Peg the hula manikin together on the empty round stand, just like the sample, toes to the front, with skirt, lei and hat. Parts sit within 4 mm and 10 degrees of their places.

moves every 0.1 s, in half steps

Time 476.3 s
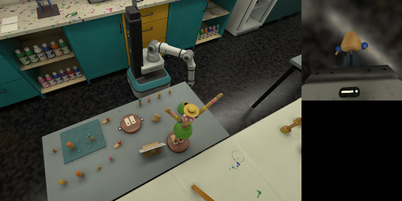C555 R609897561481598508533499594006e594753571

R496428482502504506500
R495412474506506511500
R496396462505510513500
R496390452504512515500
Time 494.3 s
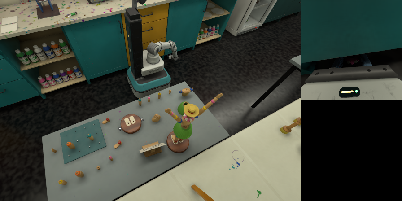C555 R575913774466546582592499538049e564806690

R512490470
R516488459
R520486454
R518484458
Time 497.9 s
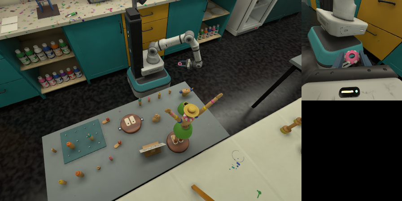C555 R587816611409528530520466592049e594722603

R501432388497480487500
R499430389496480485500
R498430390493482485500
R496428391492482486500
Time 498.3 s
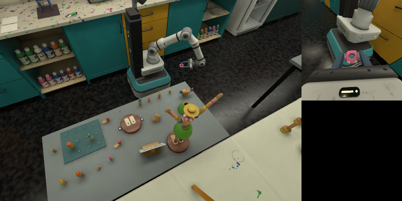C555 R586801587410539518505468595049e584708595

R496428391490482485500
R496428391490482485500
R493426391489482483500
R492426392488484484500
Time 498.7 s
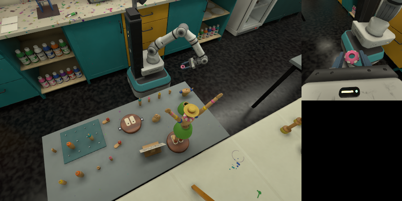C555 R585785564414551504490475596049e572697591

R490424393488484484500
R489424395488482484500
R487422396485480484500
R486420394486480485500
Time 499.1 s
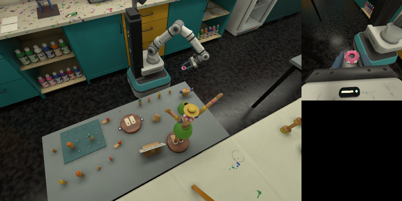C555 R582768542421560488475486596049e560688588

R484420395486482485500
R484420395485480487500
R482418395484478490500
R480418394485478491500
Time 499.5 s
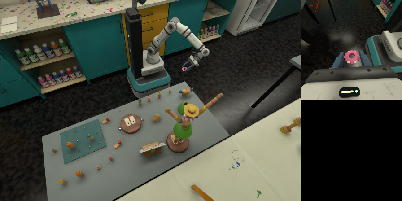C555 R577751519429565472461498592049e549682587

R480420394485478494500
R479422392485476497500
R478424390484474500490
R477428386487474503490
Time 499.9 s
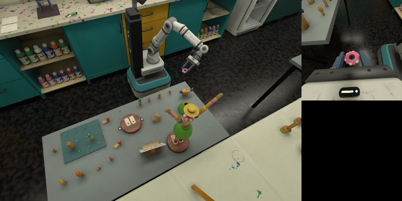C555 R572735496437562454446508584047e542680585

R477432383487472505490
R475440380487472510500
R475452377490472516500
R478474378492472519500
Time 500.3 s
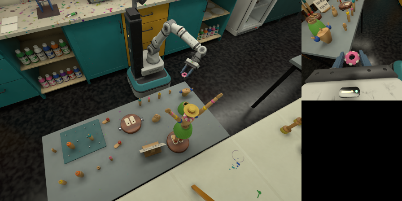C555 R566723471442553438430507572047e540682579

R480492386493472521500
R485512413496478518500
R491524443499486511500
R497518474499494506500
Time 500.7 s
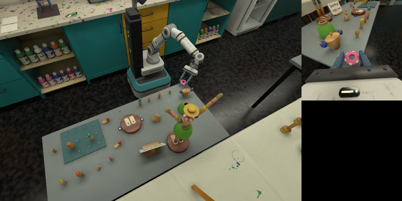C555 R563726455445546430422501562047e541686570

hold
R503500500
hold
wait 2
R502510499502500496500
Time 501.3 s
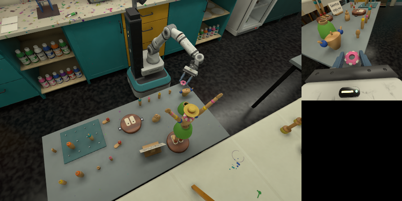C555 R563727454445545430421500562047e541687570

R506522498504500492500
R503524498504500492500
R502520499
R500514500
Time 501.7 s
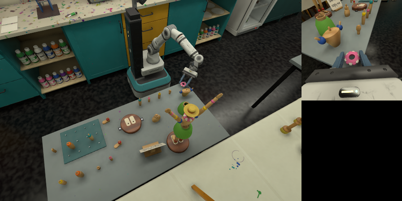C555 R563731454447549431421502562047e541687569

R500510500
hold
R500500500
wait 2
R500500500
R500502500
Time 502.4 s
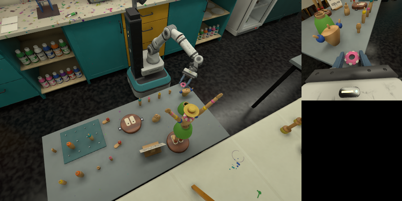C555 R563732454447549431421502562047e541687569

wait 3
R500502500
hold
hold
R500502500501500502523
hold
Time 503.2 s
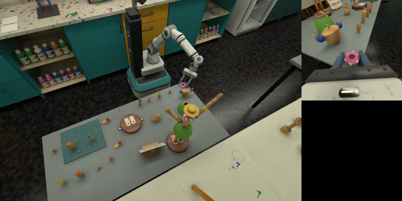C555 R563733454447549431421502562047e541687569

hold
hold
R500498500
hold
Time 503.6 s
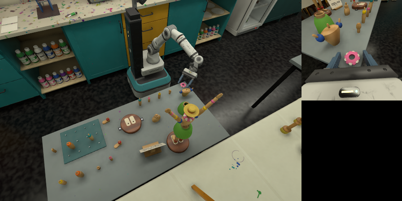C555 R564733454447549431421502562070e541688569

hold
hold
R500500500490500510500
R500498500480500520500
R503500500476500521500
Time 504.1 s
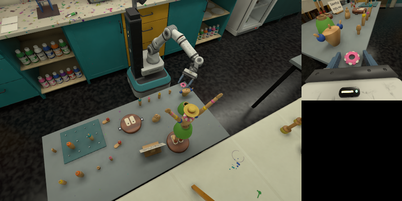C555 R563733454445543429421501562070e543688569

R500498500476500518500
R500500500476500518500
R500500500478500517500
R500500500478500517500
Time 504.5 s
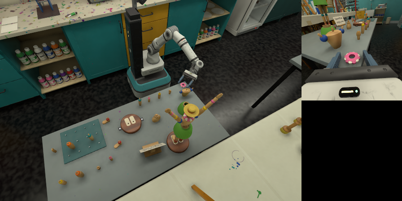C555 R564733454440519423421500562070e545690568

R500500500480500516500
R500502500483500514500
R499500498487500510500
R499500498494500505500
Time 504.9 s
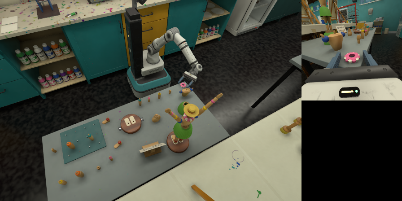C555 R564733454439503421421500561070e547692566

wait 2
R500500500
R500500500500500500460
R500500500500500500460
R500500500500500500460
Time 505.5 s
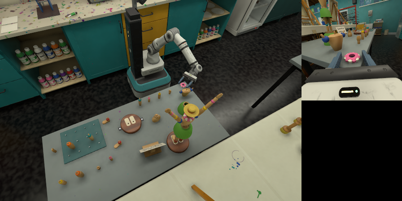C555 R564733454438502421421500562064e548692566

R500500500500500500460
R500500500500500500460
R500500500500500500490
R500500500500500500490
R500500500500500500490
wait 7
R500492500
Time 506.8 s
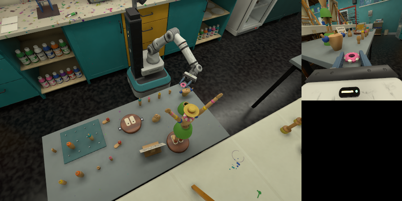C555 R564733454438502421421500562047e548692566

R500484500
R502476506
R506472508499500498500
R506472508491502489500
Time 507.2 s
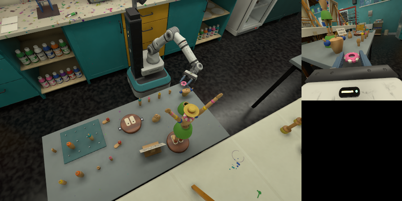C555 R564728455438502421421501562047e547691567

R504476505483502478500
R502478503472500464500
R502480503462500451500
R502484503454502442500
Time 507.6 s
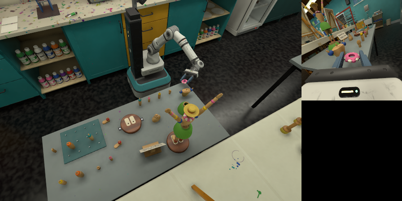C555 R565724455438502421424527560047e546690569

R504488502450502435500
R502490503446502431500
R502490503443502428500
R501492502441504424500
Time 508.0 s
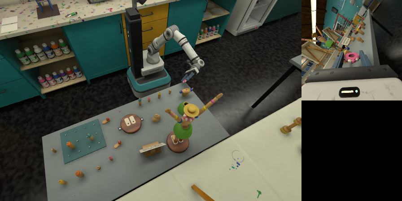C555 R565721456438502421458584535048e546689570

R500496500440504423500
R500498500438502421500
R500498500438502421500
R500500500438502421500
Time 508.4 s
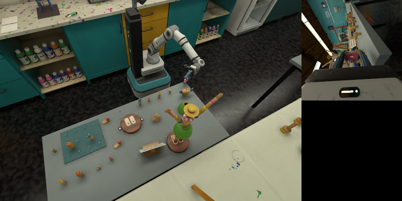C555 R565720456438502422514599491047e546689570

R500502500440502423500
R500504500441502424500
R499506498443502428500
R499508498446502431500
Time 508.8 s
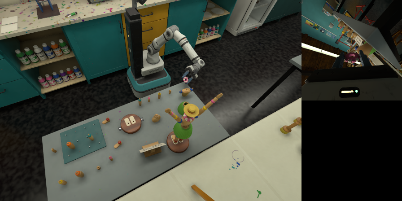C555 R565721456438501422562563452047e546689570

R499508498450502435500
R499510498454502442500
R498514497461500450500
R495524497473500465500
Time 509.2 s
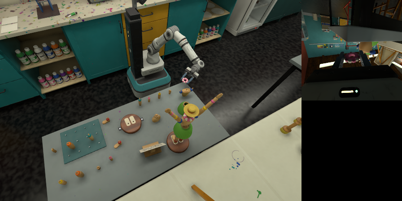C555 R565723455438501421578512439047e546690569

R493532495485500481500
R494532492493500491500
R494528492
R495522494
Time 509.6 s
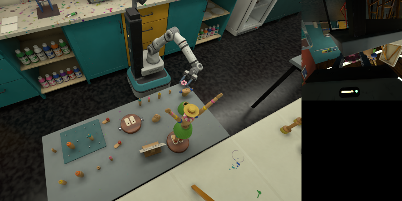C555 R564730454438501421579499438047e547692567

R498516497
hold
hold
hold
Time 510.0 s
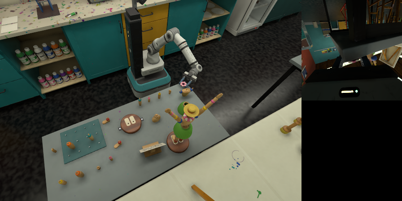C555 R564732454438501421579500438047e547692566

hold
R500502500
R500506500
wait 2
R500502500500500500521
